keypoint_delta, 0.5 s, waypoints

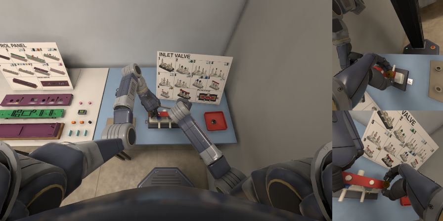R 68 688 355, -1 100 -1, 30 1 95, 25, tips 15 26 124, 25 66 125, 6 66 126, -10 43 56, -22 41 51. L -85 687 353, 1 100 -1, -68 1 73, 26, tips 16 -25 124, 25 -65 126, 6 -66 125, -10 -41 57, -22 -41 51. Base. Head 0 62. Camera 817, 0 88 47, 100 0 0

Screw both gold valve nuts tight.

R499500499542501501462501503t500497500i499503500m500504499r500498508l500498507 L500501500479500466520499534t499502500i499496500m500496501r500501507l501502509 B500500500 E499500
